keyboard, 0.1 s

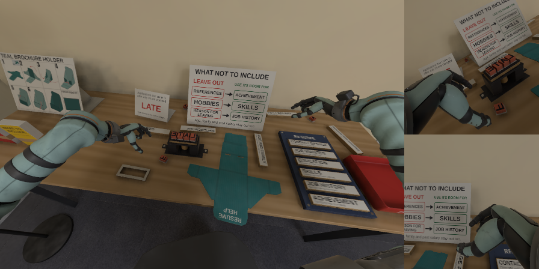R 346 305 389, -65 71 28, 40 1 92, 27, tips 13 12 104, 13 66 106, 5 37 62. L -202 407 313, 36 93 -5, -15 1 -99, 44, tips 13 -1 104, 13 -78 106, 5 -37 62. Base. Camera 1343, 2 75 66, 100 -3 0

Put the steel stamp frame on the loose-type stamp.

L> a15 f8 s11 j1
